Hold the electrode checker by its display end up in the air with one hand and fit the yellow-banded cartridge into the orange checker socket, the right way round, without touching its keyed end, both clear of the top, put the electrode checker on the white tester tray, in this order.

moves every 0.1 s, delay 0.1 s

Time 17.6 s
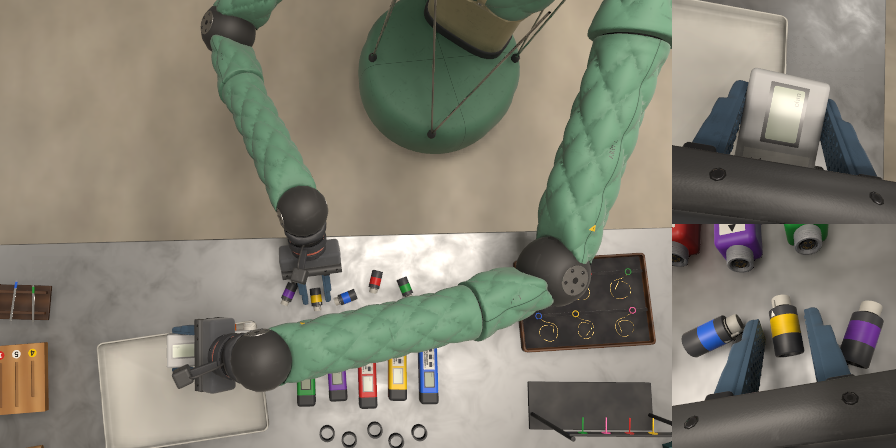C583 R493777251509571430401500487033e445786398 L434741230426567501498497600055e594731265

hold
hold
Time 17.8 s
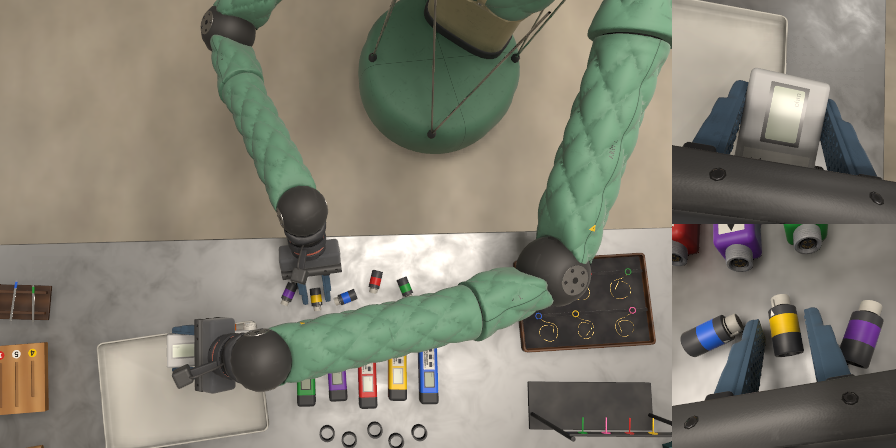C583 R493777251509571430401500487031e445786398 L434741230426567500498497600055e594731265

hold
hold
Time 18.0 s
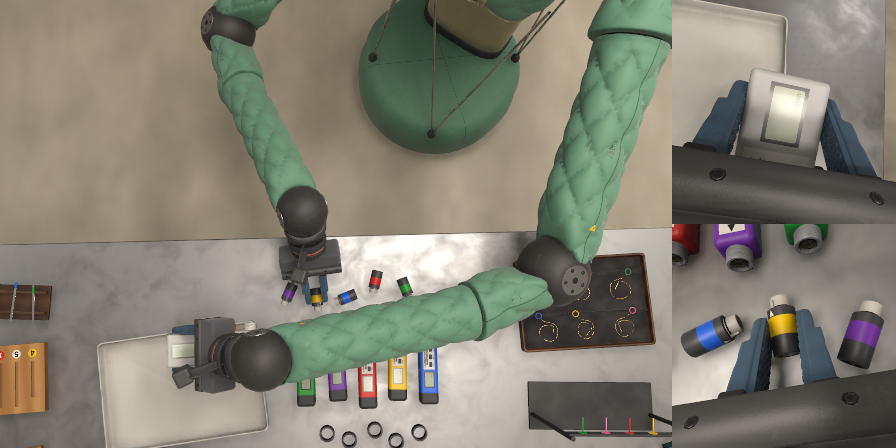C583 R493777251509571430401500487021e445786398 L434741230426567501498497600055e594731265

hold
R500495501
R500492501
R500487501
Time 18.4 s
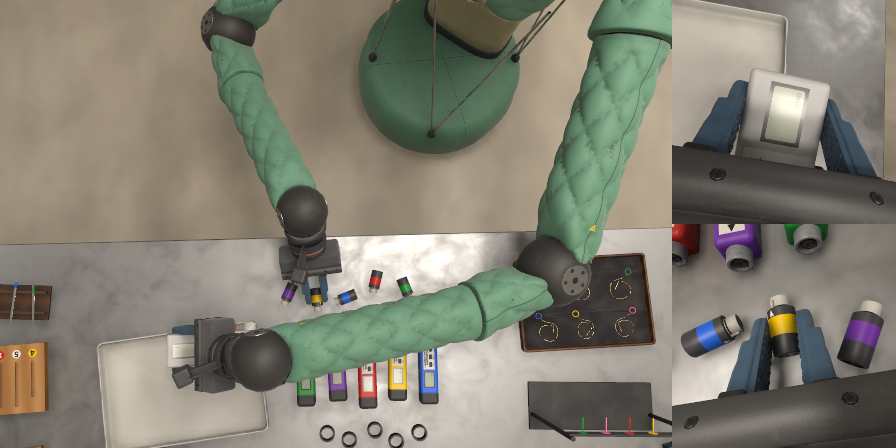C583 R493777251509571430401500487021e445785398 L434741230426567501498497600055e594731265

R500482502
R498474501500501499500 L501497500
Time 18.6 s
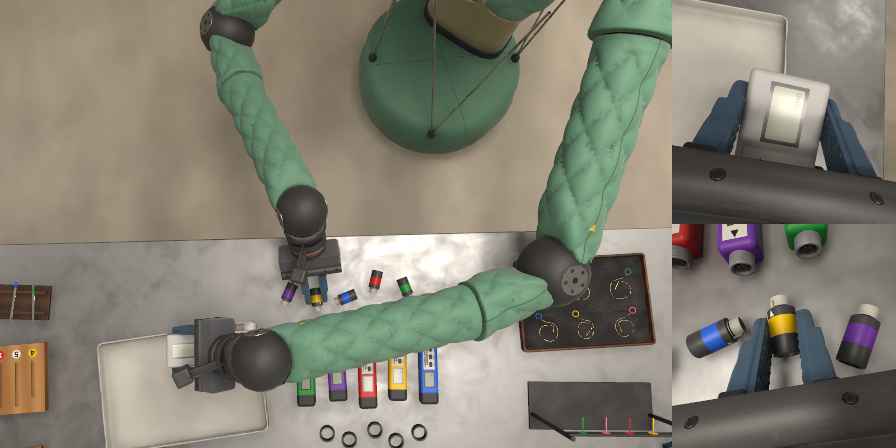C583 R493775251509571430401500487021e445785397 L434741230426567501498497600055e594731265

R494470500500501498500 L502497499
R487469500499502495500 L503498498499501500500
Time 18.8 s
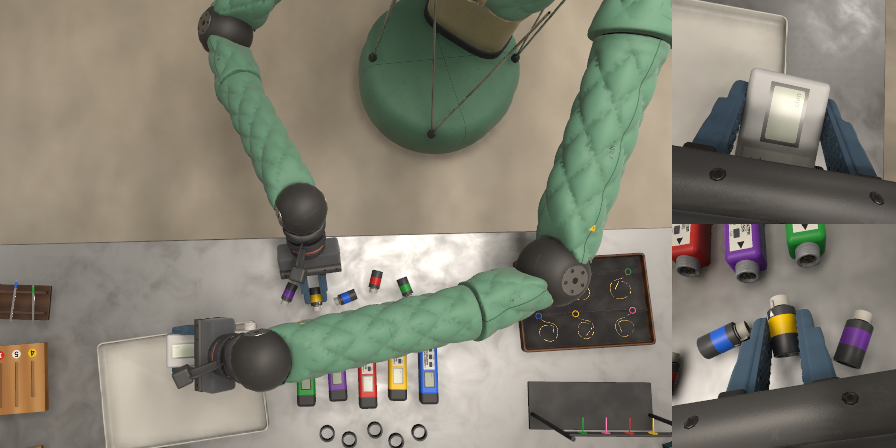C583 R492770251509571430401500488021e444783396 L434741230426567501498497600055e594731265

R479472500499504493500 L504498497499502500500
R470473499499506490500 L505498494498503500500
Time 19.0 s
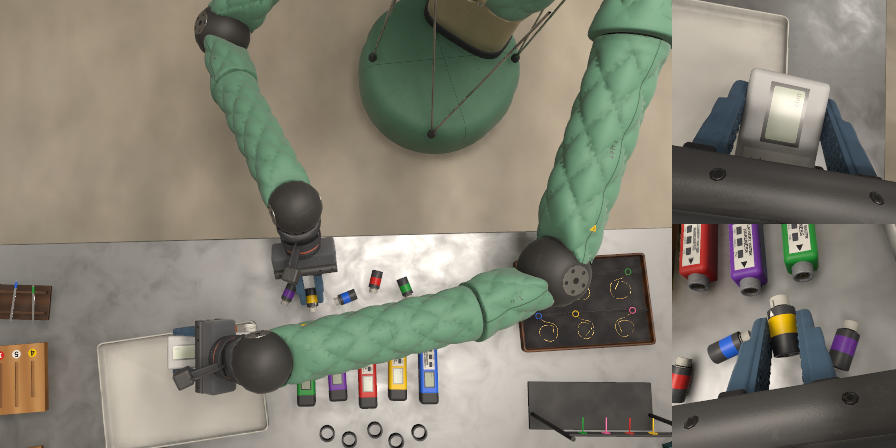C583 R490764251510570429401503489021e443780394 L435741230426567501498497600055e594731265

R464475497499507488500 L506497492497504500500
R460476496499508487500 L506497491497504500500
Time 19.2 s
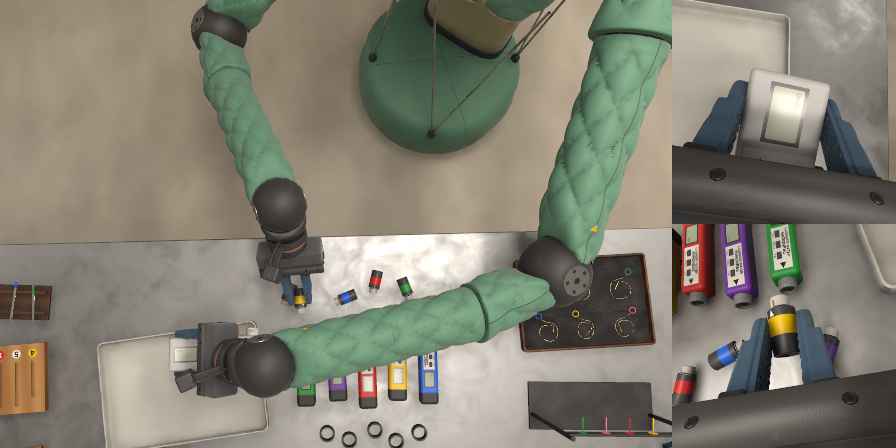C583 R484758250512569429401510493021e441779395 L435741228426567501500498600055e595731265

R459478495499508487500 L506497492498504500500
R465481492499507489500e502498495 L506497493498504500500
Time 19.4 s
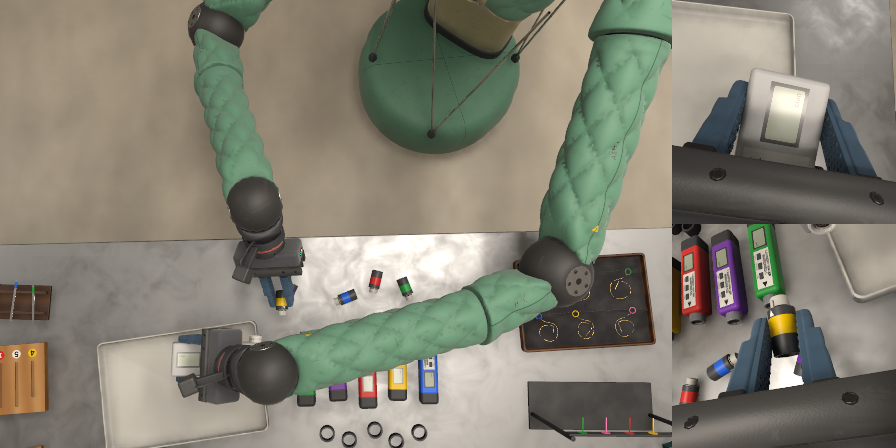C583 R475754249515567427402520498021e440778395 L437741226426567502503500600055e595731265

R473486489499506491500 L505498494498503500500
R483490486499504494500 L504498497
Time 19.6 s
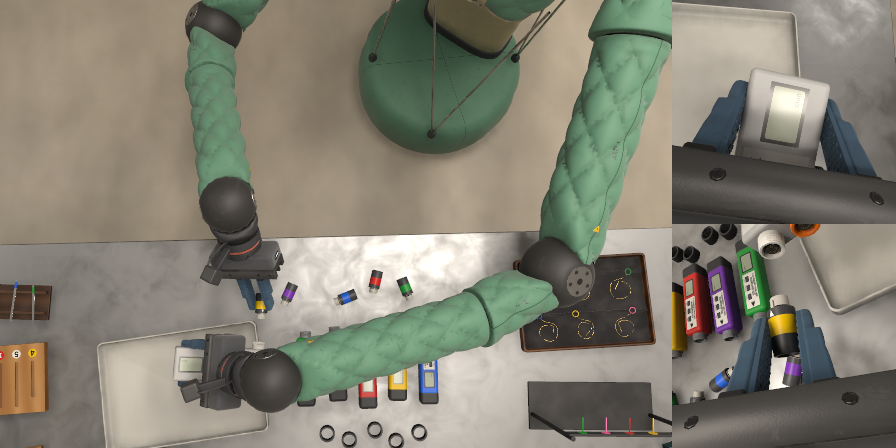C583 R467750247517565426404528503021e440777395 L438741224426567504506502600055e596730265

R490492485 L503498499499501499500
R496496486500501499500
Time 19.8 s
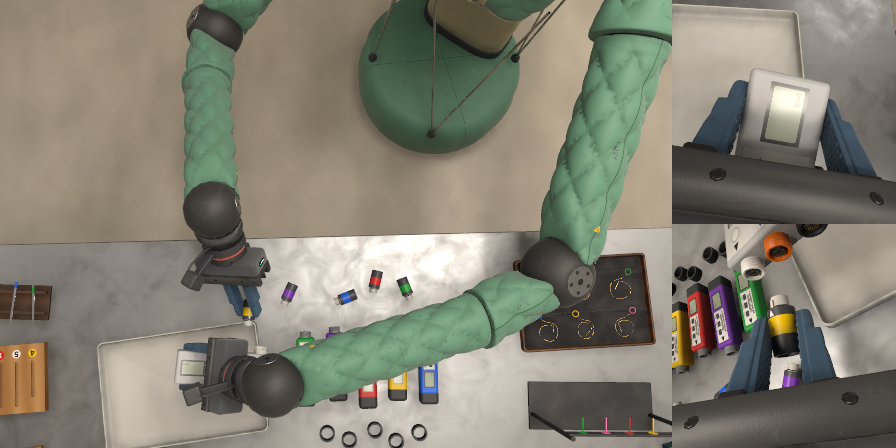C583 R463748244518564425406533506021e440776393 L438741223425567504508502600055e596730264

R498497488
R500498492
